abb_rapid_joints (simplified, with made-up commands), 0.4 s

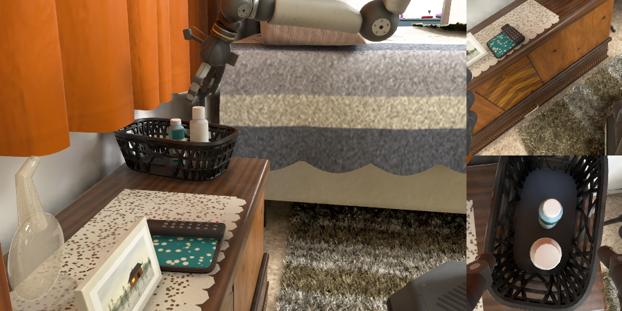R joints 1 23 37 89 -35 -76 139, 464 -645 221, 25 -37 -89, -75 -66 6, 99, tips 0 -58 148, 23 75 145, 0 59 149, -23 73 146. L joints -18 37 -15 122 -47 -15 90, 364 61 254, 34 -77 -54, -92 -17 -35, 126, tips 0 76 145, 23 -74 147, 0 -74 147, -23 -74 147. Torso joints 695. Camera 1036 353 414, -54 -79 -31, -83 56 0
T_ROB_R: MoveAbsJ [1.4,22.7,36.9,89.0,-35.4,-75.9,138.6], v10, fine, tool0;
T_ROB_R: g_MoveTo 98.8;
T_ROB_R: Set_thumb [0.0,-57.8,148.1];
T_ROB_R: Set_index [23.0,75.4,145.4];
T_ROB_R: Set_middle [0.0,58.7,149.3];
T_ROB_R: Set_ring [-23.0,73.1,146.0];
T_ROB_L: MoveAbsJ [-18.4,37.0,-15.0,122.5,-46.6,-15.2,89.6], v10, fine, tool0;
T_ROB_L: g_MoveTo 126.1;
T_ROB_L: Set_thumb [0.0,75.8,144.9];
T_ROB_L: Set_index [23.0,-74.1,146.5];
T_ROB_L: Set_middle [0.0,-74.1,146.5];
T_ROB_L: Set_ring [-23.0,-74.1,146.5];
Set_torso [695.2];

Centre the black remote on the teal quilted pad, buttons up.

T_ROB_R: g_MoveTo 126.1;
T_ROB_R: Set_thumb [0.0,-75.5,145.2];
T_ROB_R: Set_index [23.0,103.0,129.3];
T_ROB_R: Set_middle [0.0,74.3,146.8];
T_ROB_R: Set_ring [-23.0,102.5,128.8];
